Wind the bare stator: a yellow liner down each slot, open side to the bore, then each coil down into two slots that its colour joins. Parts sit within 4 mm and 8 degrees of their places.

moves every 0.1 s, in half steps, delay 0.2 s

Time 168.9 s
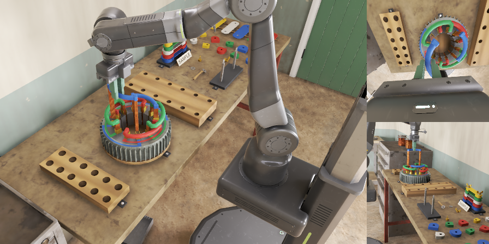C542 R456661447499600498554502584016e540568427

hold
hold
R504496500
hold
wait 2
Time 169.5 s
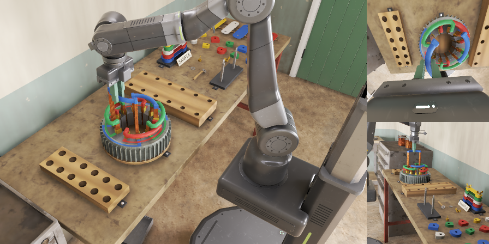C542 R456662447499600498554502584016e540568427

R504496502
hold
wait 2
R502500500502500498500
R502502500
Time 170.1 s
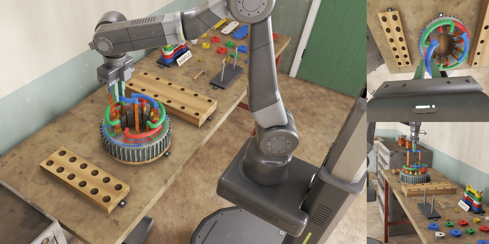C542 R456662448499600498554502584016e540568427

R502504500
R504504500502500500500
R504504500
R502504500
